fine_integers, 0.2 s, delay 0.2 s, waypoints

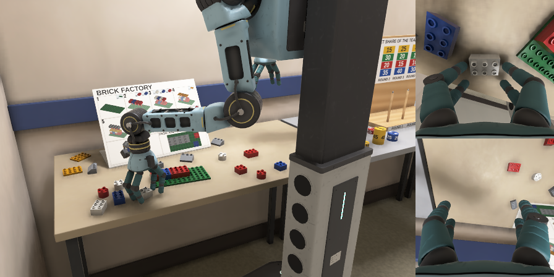R 367 -186 256, 0 0 -100, 0 100 0, 112, tips 19 -66 131, 19 66 131, -19 66 131, -19 -66 131. L 216 404 22, -9 -3 -100, 29 -96 0, 58, tips 19 37 131, 19 -37 131, -19 -37 131, -19 37 131. Base. Camera -605 715 510, 79 -51 -35, -55 -84 -2
36676,-18647,25641,-9,-31411,-44,11170,1858,-6584,13116,1857,6569,13122,-1857,6569,13122,-1857,-6569,13122,21608,40415,2191,30883,4631,-1424,5761,1850,3676,13107,1857,-3706,13131,-1857,-3734,13105,-1857,3728,13149,0,0,0

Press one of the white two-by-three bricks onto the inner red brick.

36740,-18601,25625,-9,-31421,-41,11170,1858,-6583,13117,1857,6567,13123,-1857,6567,13123,-1857,-6567,13123,21605,40420,2192,30924,4718,-1371,4264,1850,2829,13110,1857,-2908,13135,-1857,-2941,13110,-1857,2937,13153,8,-30,0
